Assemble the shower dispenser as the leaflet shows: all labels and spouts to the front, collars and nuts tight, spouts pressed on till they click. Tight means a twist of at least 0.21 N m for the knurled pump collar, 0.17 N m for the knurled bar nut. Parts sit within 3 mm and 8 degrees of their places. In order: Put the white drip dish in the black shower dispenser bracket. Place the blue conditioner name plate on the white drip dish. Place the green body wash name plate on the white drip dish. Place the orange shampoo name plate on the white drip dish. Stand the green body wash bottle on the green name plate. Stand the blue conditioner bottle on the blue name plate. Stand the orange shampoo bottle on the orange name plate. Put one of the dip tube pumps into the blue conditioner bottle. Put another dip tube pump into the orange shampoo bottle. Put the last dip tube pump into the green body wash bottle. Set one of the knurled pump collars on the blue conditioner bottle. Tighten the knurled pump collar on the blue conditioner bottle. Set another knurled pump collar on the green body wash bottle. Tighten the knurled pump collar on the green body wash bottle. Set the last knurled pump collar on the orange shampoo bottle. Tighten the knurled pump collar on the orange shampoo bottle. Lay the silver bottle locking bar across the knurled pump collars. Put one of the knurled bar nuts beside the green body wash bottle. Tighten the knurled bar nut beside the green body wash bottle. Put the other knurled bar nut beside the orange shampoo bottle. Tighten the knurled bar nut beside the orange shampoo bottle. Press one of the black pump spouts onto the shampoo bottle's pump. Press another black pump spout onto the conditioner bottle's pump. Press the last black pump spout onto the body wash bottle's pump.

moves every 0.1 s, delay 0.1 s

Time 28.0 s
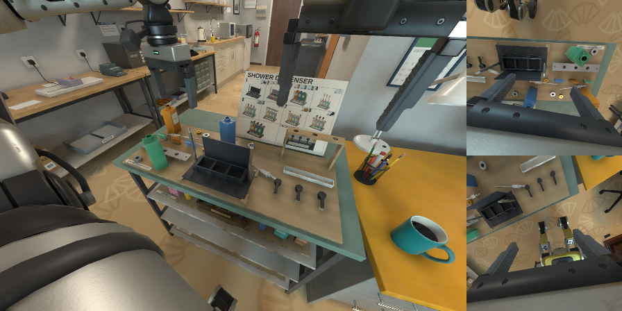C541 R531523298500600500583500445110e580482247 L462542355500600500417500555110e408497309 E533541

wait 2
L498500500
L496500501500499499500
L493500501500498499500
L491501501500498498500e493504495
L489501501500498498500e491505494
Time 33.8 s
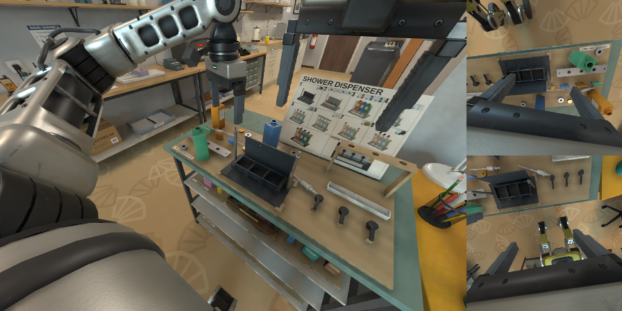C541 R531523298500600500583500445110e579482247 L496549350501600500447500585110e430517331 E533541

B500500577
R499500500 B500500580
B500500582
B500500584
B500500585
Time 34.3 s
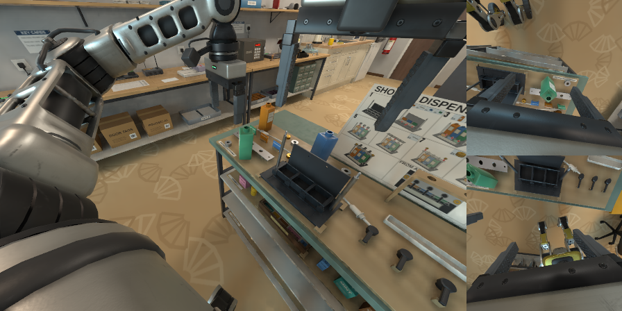C541 R531523298500600500583500445110e579482247 L495549350501600500447500585110e429517331 E533541

B500500586
B500500585
B500500584
B500500582
B500500579
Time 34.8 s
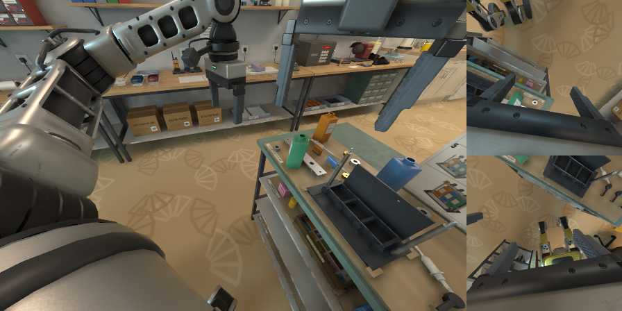C541 R531523298500600500583500445110e580482244 L495549350501600500447500585110e433517333 E533541

B500500576
B500500573
B500500568
B500500563
R501500500 L501500500500500501500 B500500557
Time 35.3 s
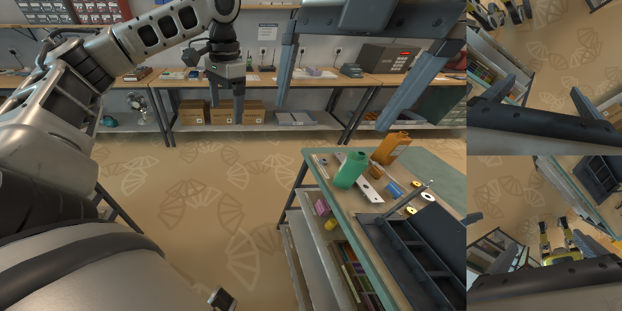C541 R531523298500600500583500445110e580482245 L495549350501600500447500585110e432517332 E533541

B500500551
B500500545
B500500538
B500500531
L501500500 B500500524
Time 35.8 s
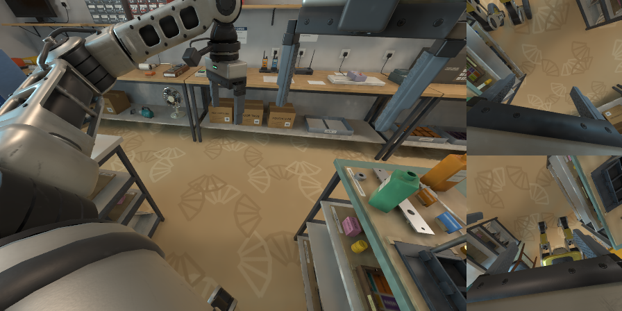C541 R531523298500600500583500445110e580482247 L496549350500600500447500585110e430517331 E533541

R501500500 B500500516
L501500500 B500500508
B504500502
B514500500
B528500499
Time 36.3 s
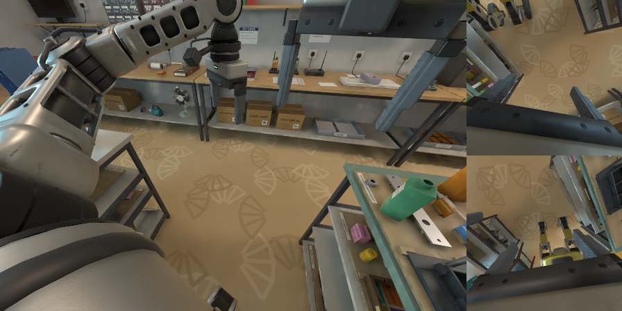C541 R531523298500600500583500445110e580482247 L496548350500600500447500585110e431517332 E533541

B541500500
B551500500
B558500500
B562500499
B563500499
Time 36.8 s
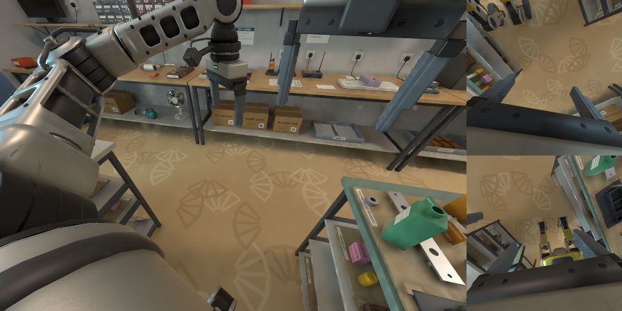C541 R531523298500600500583500445110e580482247 L496549350500600500447500585110e430517331 E533541

B560500499
B554500500
B544500500
B532500500
B518500500
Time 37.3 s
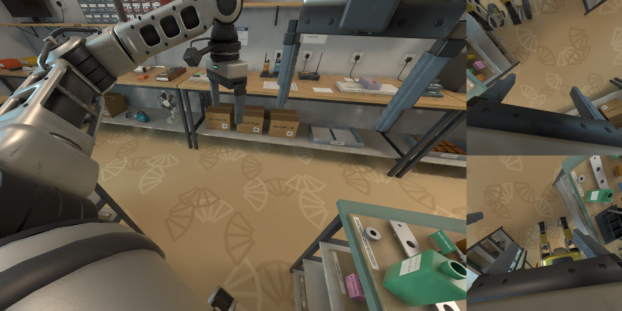C541 R531523298500600500583500445110e578482245 L496549350500600500447500585110e429517329 E533541

B506500499
R499499498 B500500494
B499500486
L501500500 B500500477
B500500468
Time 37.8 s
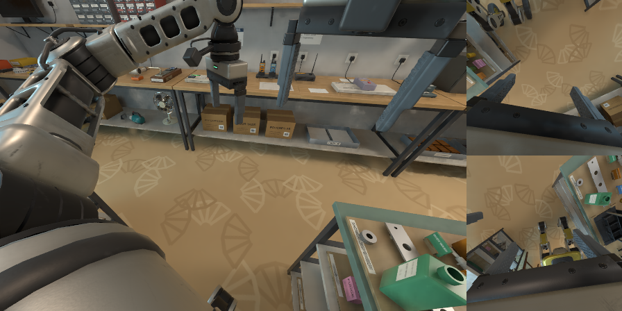C541 R531523298500600500583500445110e580482247 L496549350500600500447500585110e430517331 E533541

L501500500 B501500460
R501500499 B501500453
L501500500 B500500446
L501500500 B500500440
B500500434
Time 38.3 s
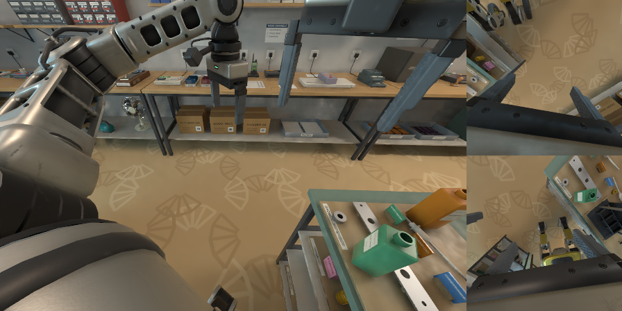C541 R531523298500600500583500445110e580482246 L496549350500600500447500585110e431517331 E533541

B500500429
B500500425
B500500421
L501500500 B500500418
B500500417
